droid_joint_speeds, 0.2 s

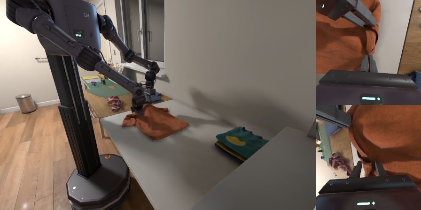R joints 51 -14 -116 33 -41 34 91, 327 170 845, -45 52 -73, 63 -39 -67, 40. L joints 6 45 -25 89 -74 -34 -26, 369 273 890, -3 -18 -98, -85 53 -7, 3. Torso joints 939. Base. Camera 863 -622 1305, -39 84 -39, 91 41 -1

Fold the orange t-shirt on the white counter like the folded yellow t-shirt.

[-0.03, -0.03, -0.02, -0.04, 0.01, 0.01, 0.00, 0.64, 0.00, 0.00, 0.00, 0.00, 0.00, 0.00, 0.00, 0.96, 0.000, 0.000, 0.000, 0.00]
